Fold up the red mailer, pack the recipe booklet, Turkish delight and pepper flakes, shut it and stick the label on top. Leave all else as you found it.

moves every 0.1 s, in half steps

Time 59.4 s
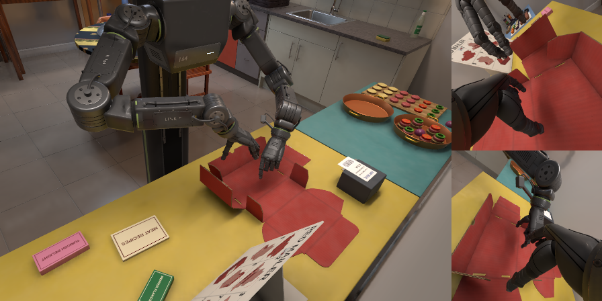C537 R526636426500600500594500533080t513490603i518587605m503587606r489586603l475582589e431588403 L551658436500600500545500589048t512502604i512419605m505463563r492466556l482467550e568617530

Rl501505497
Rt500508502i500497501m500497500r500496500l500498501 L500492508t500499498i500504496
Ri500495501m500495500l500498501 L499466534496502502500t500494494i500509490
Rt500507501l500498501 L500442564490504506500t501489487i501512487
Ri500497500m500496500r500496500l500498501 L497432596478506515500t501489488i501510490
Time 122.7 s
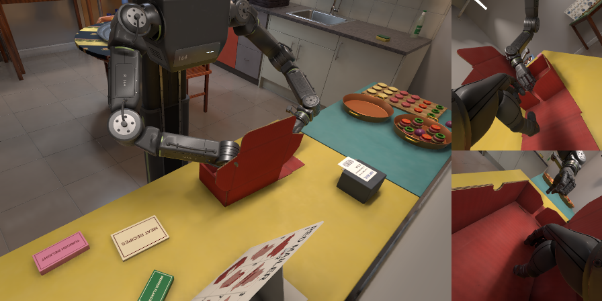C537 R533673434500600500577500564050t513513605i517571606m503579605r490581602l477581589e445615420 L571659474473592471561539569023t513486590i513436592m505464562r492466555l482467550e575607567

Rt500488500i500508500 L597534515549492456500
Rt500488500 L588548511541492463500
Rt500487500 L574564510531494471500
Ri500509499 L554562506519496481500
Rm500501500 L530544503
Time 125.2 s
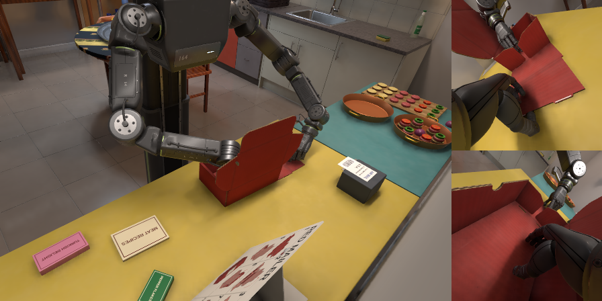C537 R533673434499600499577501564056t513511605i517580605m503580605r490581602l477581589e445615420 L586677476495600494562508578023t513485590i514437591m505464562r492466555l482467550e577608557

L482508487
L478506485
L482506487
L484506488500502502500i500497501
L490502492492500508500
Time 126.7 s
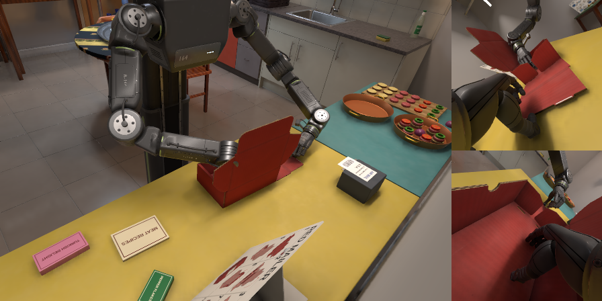C537 R533674434500600500577500564066t512501605i517580605m503578604r490581602l477581589e444615420 L583673474471589464556546569026t514488591i513436592m505464562r492466555l482467550e572614557

L484474488t503493498
L482466487502502500500t503492498
L478460485504506496500t501493499
L469454479510510492500
L459452471516512486500
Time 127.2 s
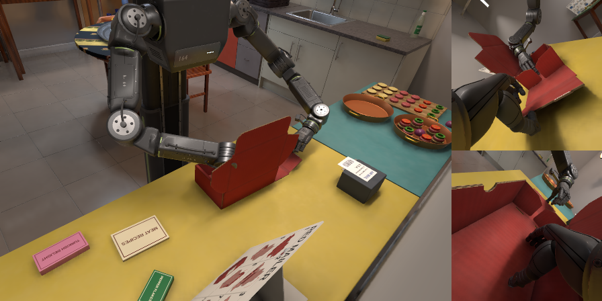C537 R533674434501600501577499564072t512495604i517581605m503578604r490581602l477581589e444615420 L580666472472591468559542568023t515485590i513436592m505464562r492466555l482467550e574611559

L447456462523514479500
L437470456529516475500
L433494454529516473500t500494500
L439516458527512473500t500495500
L457522469517508481500
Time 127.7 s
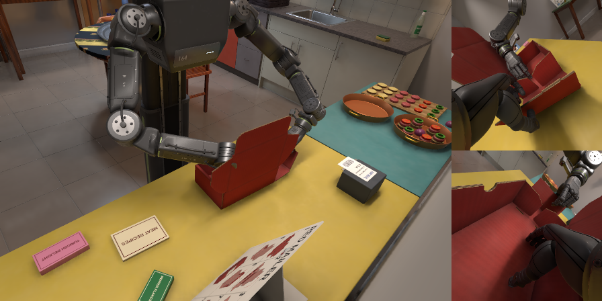C537 R533674434501600501577499564072t512495604i517581605m503579604r490581602l477581589e444615420 L571663466485598486570521568019t515482590i513436592m505464562r492466555l482467550e578607555

Lt499499501
Lt499500501
L496502496502500498500
Lt499500500
hold
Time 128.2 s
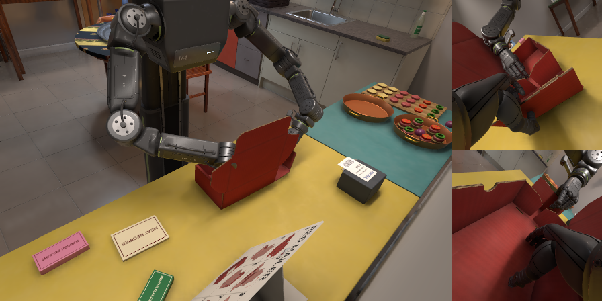C537 R533674434501600501577499564072t512495604i517581605m503579604r490581602l477581589e444615420 L568664464489599490572514568022t514484591i513436592m505464562r492466555l482467550e578608552

hold
L500500500t500499500i500503500
L502500502i500505500e506492500
L504502504502502498500t500499500e506492502
L506502506t500499500i501505500
L504502506t500499500i501505500
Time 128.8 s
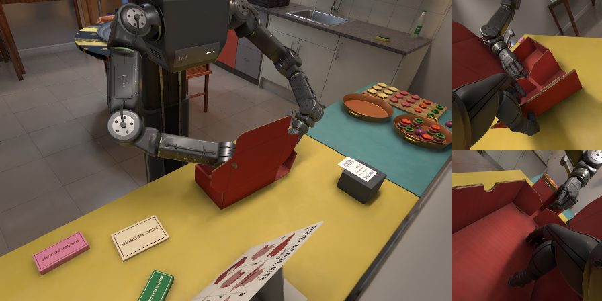C537 R533674434501600501577499564072t512495604i517581605m503579604r490581602l477581589e444615420 L569665465490599491573513567020t513485591i514441592m505464562r492466555l482467550e579607552

L504502506502500498500i501505500
L504502506504500496500i500505500
L504502506i500505500
L506502504504502496500i500505500
L504502504i501505500
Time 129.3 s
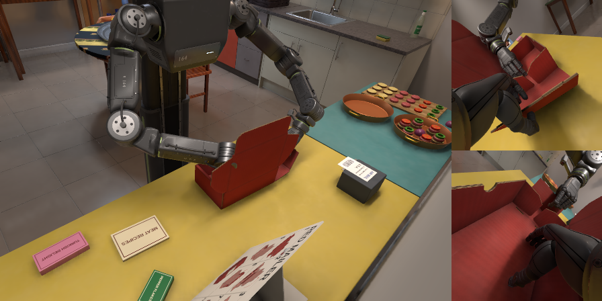C537 R533674434501600501577499564072t512495604i517581605m503579604r490581602l477581589e444615420 L570665466492599493573511567016t513485591i515448592m505464562r492466555l482467550e580606553

L504502504i501505500
L504502506502500498500i501505500
L504502504502500498500i500505500
Li500505499
Lt501494498i501504497l501500499
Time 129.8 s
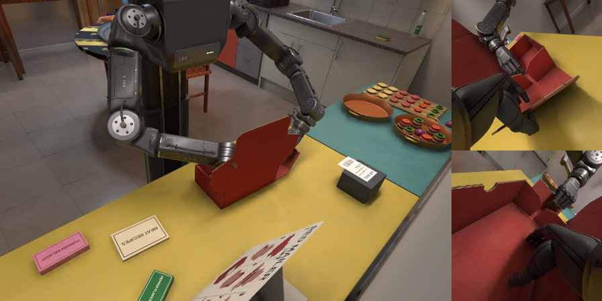C537 R533674434501600501577499564072t512495604i517581605m503579604r490581602l477581589e444615420 L571665467493600494574509567012t513484591i516455592m505464562r492466555l482467550e580606553

Lt501486496i502509493m500500498r500500498l501500498
Lt502479492i503514488m500500497
Lt502481492i503513489r500500497l500500498
Lt502484493i502512492m500500497l500500498
Lt503481491i503515491m500500497r500500498
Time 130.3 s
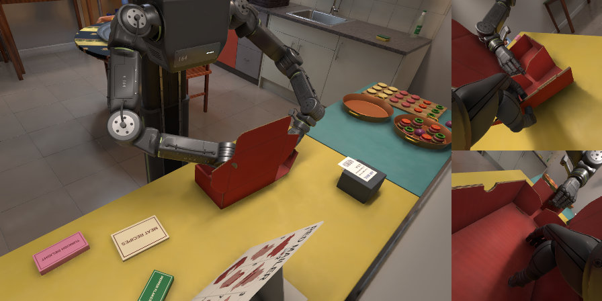C537 R533674434501600501577499564072t512495604i517581605m503579604r490581602l477581589e444615420 L571665467493600494574509567000t514474589i517461587m505464559r492466553l482467547e580606553

Lt503481490i503515489r500500498l501500498
Lt503480488i504516487m500500497r500500498
Lr500500498l500500498
hold
L496504496i504516485m500500498r500500498l500500498
L492512492
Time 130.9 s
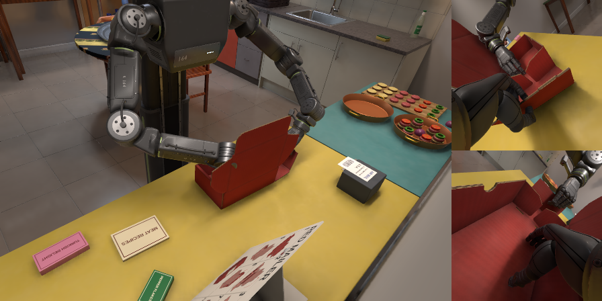C537 R533674434501600501577499564072t512495604i517581605m503579604r490581602l477581589e444615420 L571665467493600494574509567000t514474591i517462589m505463555r492466550l482467545e580606553

L486520488500498500500
L484526484500496500500t503480486m500499499r500499498l500499499
L479512483502496498500
L475482481504496496500
L469452475508498492500i504514486r499499498l500499499
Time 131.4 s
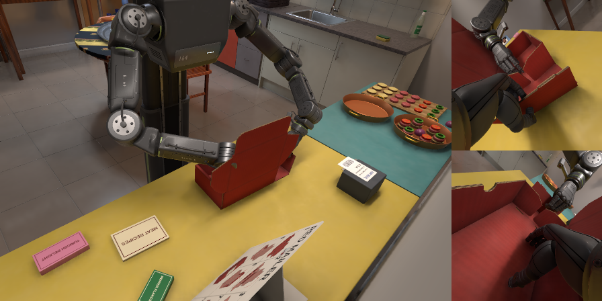C537 R533674434501600501577499564072t512494604i517580605m503578604r490581602l477581589e444615420 L570668466495600495573507568000t514475592i517464589m505463553r492464549l482465544e579607551

L459438469512498490500
L453436463514498486500t502478484i503512488
L447442458516498486500
L441452454516498486500
L436462450514498486500
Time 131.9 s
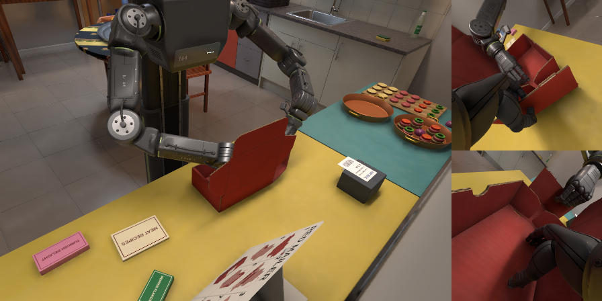C537 R532674434501600501577499564073t512493604i517581605m503578604r490581602l477581589e444615420 L562656460505600505574493567000t515476593i517465588m505462553r491463548l482464543e582604544

L432472446514498486500
L428484444512496488500e490500420
L438494450510496492500e492496430
L457502465
L477508481502498500500
